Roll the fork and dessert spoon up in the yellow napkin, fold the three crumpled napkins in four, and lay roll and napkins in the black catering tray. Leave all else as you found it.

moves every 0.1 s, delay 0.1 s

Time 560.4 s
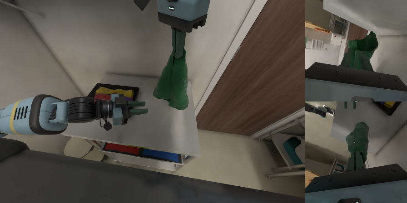C550 R518537327515598510446500584002e575500280 L494584312589534531467500594028e371564275 E508550

hold
hold
hold
hold
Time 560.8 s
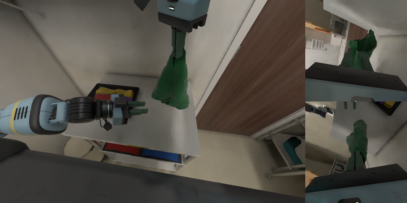C550 R518537327514598510446500584002e575500280 L493584312589534531467500594028e371564275 E508550

hold
hold
hold
hold
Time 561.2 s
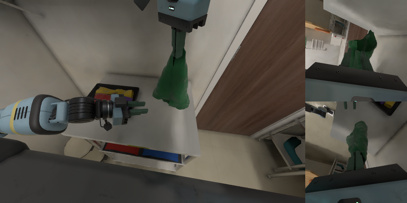C550 R518537327514598510446500584002e575500280 L493584312589534531467500594028e370564275 E508550

hold
hold
hold
hold
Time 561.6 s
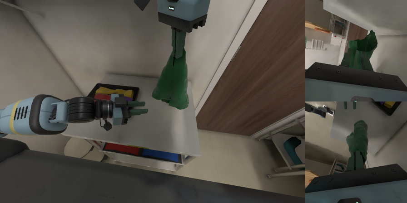C550 R518537327514598510446500584002e575500280 L493584312589534531467500594028e370564275 E508550

hold
hold
hold
hold
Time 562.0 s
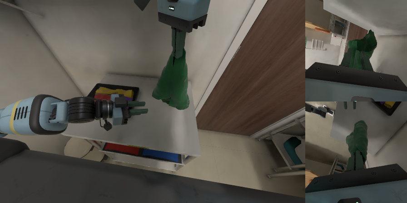C550 R518537327514598510446500584002e575500280 L493584312589534531467500594028e370564275 E508550

hold
hold
hold
hold
hold
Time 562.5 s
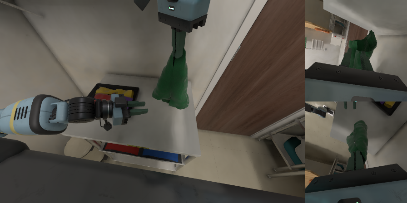C550 R518537327514598510446500584002e575500280 L493584312589534531467500594028e370564275 E508550

hold
hold
hold
hold
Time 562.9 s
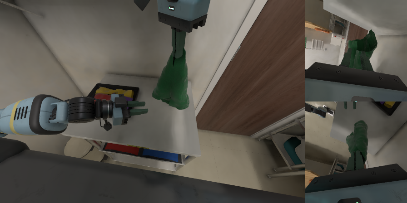C550 R518537327514598510446500584002e575500280 L493584312589534531467500594028e370564275 E508550

L503502501501501499500
L506504502501501497500
L509506504502501495500
L512508505502500493500
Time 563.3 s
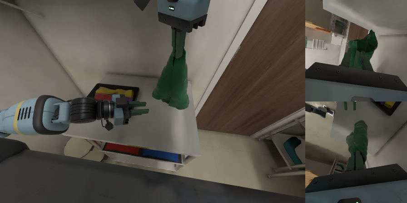C550 R518537327514598510446500584002e575500280 L495585313590532531468500595028e371566275 E508550

L516509506503501492500
L517509507503501491503
L518508507503501490500
L519506507503501490500
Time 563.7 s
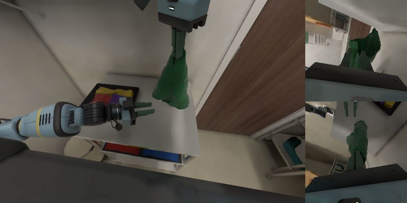C550 R518537327514598510446500584002e575500280 L501589315593520530469500595030e376576276 E508550

L519503507504501491500
L519502506503501492500
L519501506
L520501507
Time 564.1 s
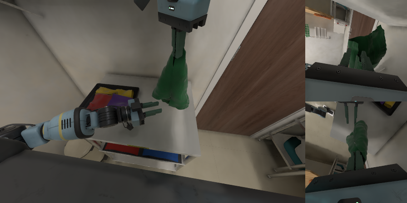C550 R518537327514598510446500584002e575500280 L510591318595505529471500596031e384586277 E508550

L520501507
L520501506500500500500
L518501505
L516500504
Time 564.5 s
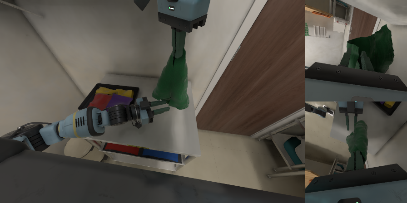C550 R518537327514598510446500584002e574500280 L518591321596504529471500596031e393591281 E508550

L512500503
L509500503
hold
hold
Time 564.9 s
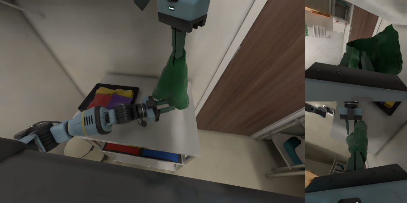C550 R518537327514598510446500584002e574500280 L524591323596504529471500596031e398593283 E508550

hold
L500500500500500500492
hold
hold
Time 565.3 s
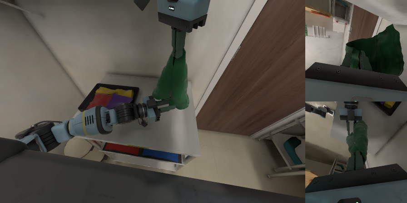C550 R518537327514598510446500584002e575500280 L524591323596504529471500596023e399593284 E508550

hold
L500500500500500500492
hold
hold
hold
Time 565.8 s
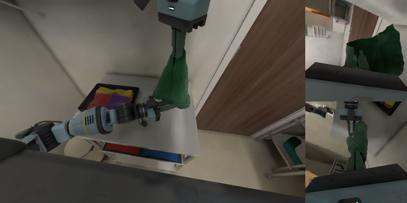C550 R518537327514598510446500584002e575500280 L524591323596504529471500596015e399593284 E508550

L500500500500500500493
hold
L500500500500500500503
hold
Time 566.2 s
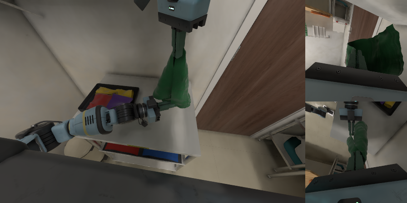C550 R518537327514598510446500584002e575500280 L524591323596504529471500596005e399593284 E508550

L500500500500500500495
hold
hold
hold
